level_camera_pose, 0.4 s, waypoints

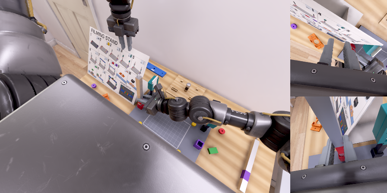R -19 529 305, -69 50 52, 60 1 80, 19. L -84 355 474, 0 100 1, 94 0 -34, 22. Base. Camera 633, 0 86 51, 100 0 0
R495632326431550552560501580019 L479589369500600501594500466022 B500500500

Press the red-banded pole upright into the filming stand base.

R495635326431550552560501580000
